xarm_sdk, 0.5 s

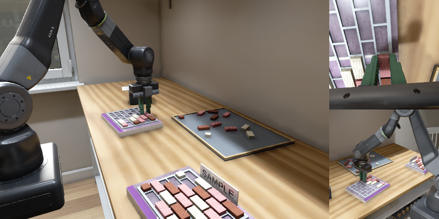R 514 183 39, 0 0 -100, 100 8 0, 17. Base. Camera 191 -702 370, 40 86 -32, 90 -43 -2
arm.set_servo_cartesian([514.4, 182.6, 39.2, 179.8, 0.0, 94.3])
arm.set_gripper_position(134)
base.move(0.0, 0.0, 0.0)

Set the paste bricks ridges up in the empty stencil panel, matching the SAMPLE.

arm.set_servo_cartesian([514.5, 182.6, 39.3, 179.9, 0.0, 94.8])
arm.set_gripper_position(219)
base.move(0.0, 0.1, 0.0)
